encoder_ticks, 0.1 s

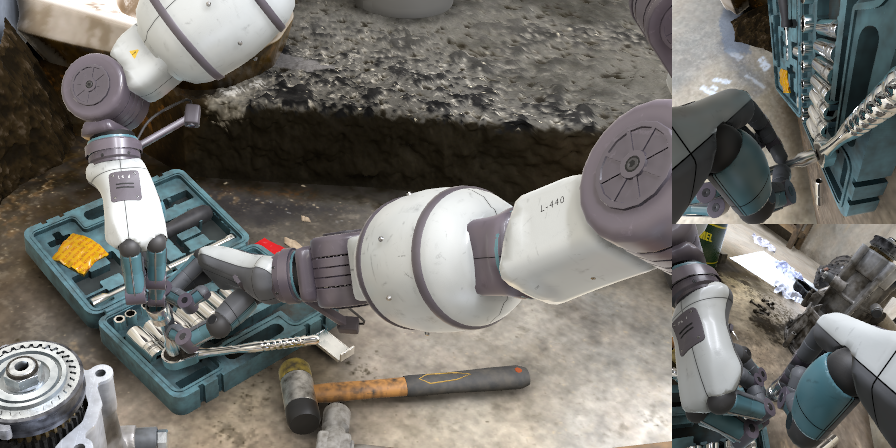R joints 101 -6 -93 7 -43 64 69, 845 79 137, -7 15 -99, -14 98 16, 0, tips 30 55 100, 25 64 155, 8 54 93. L joints 77 23 -82 65 -63 -39 58, 838 81 89, 79 37 -48, -48 87 -12, 0, tips 24 -45 134, 27 -68 136, 9 -56 79. Torso joints 72. Camera 699 934 856, -7 -81 -58, -100 6 3
3199,1984,991,2131,1562,2773,2836,0,30,55,100,25,64,155,8,54,93,2925,2314,1112,2788,1334,1601,2705,0,24,-45,134,27,-68,136,9,-56,79,72

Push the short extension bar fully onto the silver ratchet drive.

3192,1995,965,2156,1572,2751,2845,0,30,55,100,25,60,153,8,54,93,2925,2312,1112,2787,1337,1603,2703,0,24,-53,129,29,-58,129,9,-56,78,72
